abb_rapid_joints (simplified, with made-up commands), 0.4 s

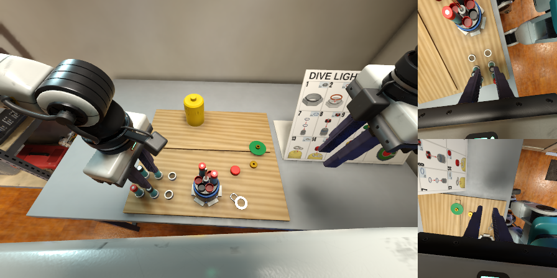R joints 97 70 -75 136 -73 103 -16, 301 -264 1025, 0 0 -100, -99 11 0, 25. L joints 114 42 -113 135 -82 73 -15, 303 145 938, 0 -1 -100, -97 24 0, 32. Torso joints 365. Base. Head -2 55. Camera 142 -2 1324, 57 -2 -82, -4 -100 0
T_ROB_R: MoveAbsJ [97.1,70.3,-75.2,135.5,-72.8,102.9,-16.4], v10, fine, tool0;
T_ROB_R: g_MoveTo 24.8;
T_ROB_L: MoveAbsJ [113.9,41.6,-112.9,135.3,-81.9,72.7,-15.1], v10, fine, tool0;
T_ROB_L: g_MoveTo 31.9;
Set_torso [365.3];
Set_base [0.0,0.0,0.0];
Set_head [-2.0,54.9];

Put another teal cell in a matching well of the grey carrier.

T_ROB_R: MoveAbsJ [97.0,70.4,-75.3,135.6,-73.0,102.9,-16.5], v10, fine, tool0;
T_ROB_L: MoveAbsJ [113.7,51.9,-119.9,138.7,-88.3,72.1,-7.2], v150, fine, tool0;
Set_torso [366.2];
Set_head [-1.9,54.9];
